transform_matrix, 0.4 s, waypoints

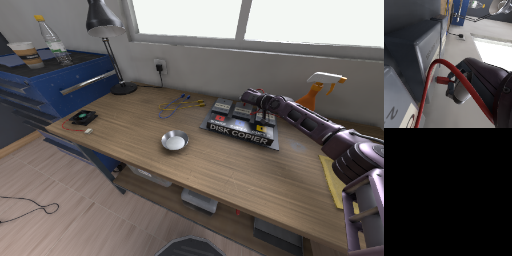R 744 -142 58, 85 -8 -52, 22 95 22, 0, tips 8 35 86, 15 46 93, 6 38 53, -9 36 47, -18 35 43. Base. Head 11 42. Camera 129 15 389, 73 14 -67, 19 -98 0
matrix: -0.480 0.219 0.850 0.744 0.299 0.951 -0.076 -0.142 -0.825 0.218 -0.522 0.058; gripper: 0.000; thumb: 0.008 0.035 0.086; index: 0.015 0.046 0.093; middle: 0.006 0.038 0.053; ring: -0.009 0.036 0.047; little: -0.018 0.035 0.043
base: 0.000 0.000 0.000
head: 0.191 0.740

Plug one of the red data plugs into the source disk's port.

matrix: -0.492 0.222 0.842 0.744 0.289 0.954 -0.082 -0.143 -0.821 0.203 -0.533 0.042; thumb: 0.016 0.048 0.080; index: 0.020 0.026 0.077
